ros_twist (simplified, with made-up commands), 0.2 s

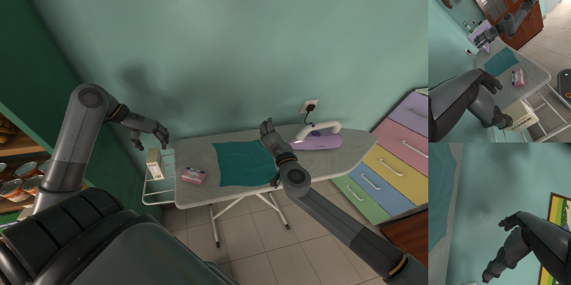R 627 81 1025, 97 7 -24, 5 88 47, 96, tips 17 -13 122, 29 106 123, 6 107 125, -18 107 121. L 310 442 1033, 0 0 -100, -70 72 0, 64, tips 17 -6 124, 27 -87 125, 6 -87 125, -16 -87 121. Camera 119 45 1408, 61 40 -69, 55 -84 0

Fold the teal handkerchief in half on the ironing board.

right_twist: {linear: {x: -0.003, y: -0.034, z: -0.032}, angular: {x: 0.30, y: 0.24, z: -0.13}}
right_gripper: {position: 0.096}
right_thumb: {thumb_x: 0.000, thumb_y: 0.000, thumb_z: 0.000}
right_index: {index_x: 0.000, index_y: 0.000, index_z: 0.000}
right_middle: {middle_x: 0.000, middle_y: 0.000, middle_z: 0.000}
right_ring: {ring_x: 0.000, ring_y: 0.000, ring_z: 0.000}
left_twist: {linear: {x: 0.000, y: 0.000, z: 0.000}, angular: {x: 0.00, y: 0.00, z: 0.00}}
left_gripper: {position: 0.064}
left_thumb: {thumb_x: 0.000, thumb_y: 0.000, thumb_z: 0.000}
left_index: {index_x: 0.000, index_y: 0.000, index_z: 0.000}
left_middle: {middle_x: 0.000, middle_y: 0.000, middle_z: 0.000}
left_ring: {ring_x: 0.000, ring_y: 0.000, ring_z: 0.000}
